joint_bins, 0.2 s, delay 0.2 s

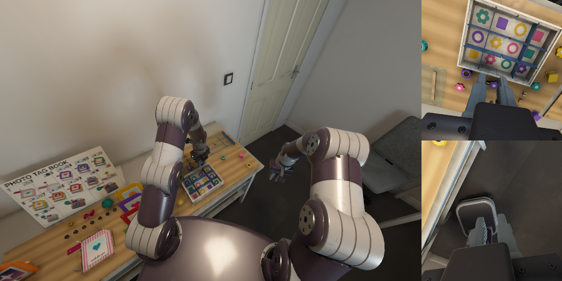R joints 6 22 37 90 1 31 -7, 443 -230 1021, 0 0 -100, 0 -100 0, 20. L joints -3 49 -10 117 0 24 -123, 452 169 1014, 1 0 -100, -81 59 -1, 20. Torso joints 837. Base. Camera 20 17 1712, 65 14 -74, 21 -98 0

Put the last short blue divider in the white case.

128 127 128 129 128 128 128 54 128 128 128 129 128 128 128 54 128 144 120 150
